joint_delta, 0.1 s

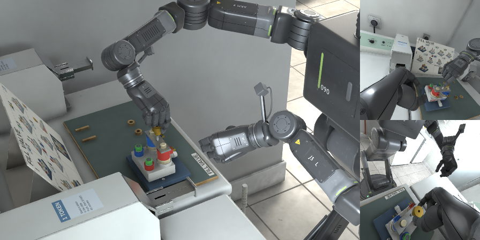R joints 102 41 -106 68 139 -87 -92, 492 -221 163, -1 0 -100, -42 91 0, 14, tips 16 27 124, 16 67 125, 7 45 63, -10 43 56, -22 42 51. L joints 68 37 -69 127 36 -60 116, 430 -42 214, 7 -81 -58, -100 -8 0, 6, tips 15 -31 124, 15 -63 126, 6 -43 74, -10 -40 66, -21 -39 59. Torso joints 374. Base. Camera 1008 991 1141, -35 -73 -59, -89 46 -3

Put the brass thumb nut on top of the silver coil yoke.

R502500501504497501498486t502515496i502485496m500500500r500500500l500500500 L500500500500500500500501t500500500i500500499m500500500r500500500l500500500 B500500500
